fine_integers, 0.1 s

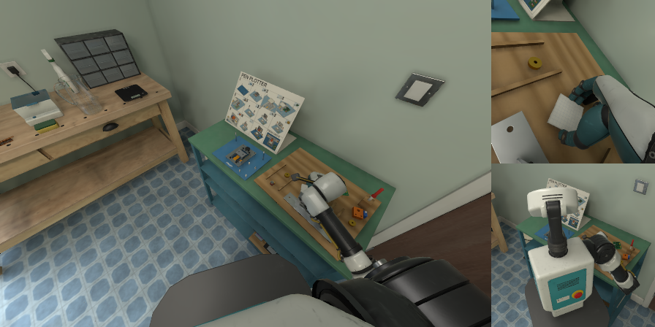R 380 -391 25, 2 1 -100, 82 -57 1, 53, tips 15 12 124, 23 80 126, 6 81 125, -10 40 62, -21 39 56. Base. Head -15 48. Camera 79 -24 655, 63 -17 -76, -26 -97 1
38047,-39086,2529,-27806,-14543,-323,5342,1461,1219,12424,2333,8036,12554,637,8087,12489,-977,4042,6177,-2062,3875,5594,0,0,0,-2604,8370

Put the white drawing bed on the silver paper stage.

37992,-39183,2132,-27873,-14539,-275,3829,1599,3088,12221,2302,7186,12466,630,7351,12389,-978,4043,5914,-1983,3921,5473,9,-2,-3,-2601,8370
